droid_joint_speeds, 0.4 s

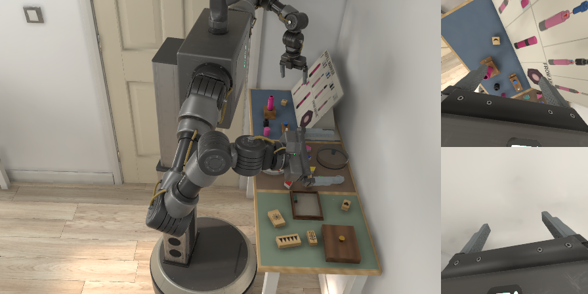R joints -9 65 69 128 -67 7 -59, 436 -498 615, 93 35 -12, 28 -87 -40, 110. L joints -5 89 -14 127 -70 -19 7, 319 519 212, 14 6 -99, 88 -46 10, 110. Torso joints 909. Base. Camera 315 -1300 1285, -14 75 -65, 98 21 3

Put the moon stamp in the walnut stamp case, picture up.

[0.00, 0.00, 0.01, 0.00, 0.00, 0.00, 0.01, 0.00, -0.39, 0.45, 0.06, 0.10, 0.06, -0.23, 0.69, 0.00, -0.001, 0.000, 0.000, 0.000]
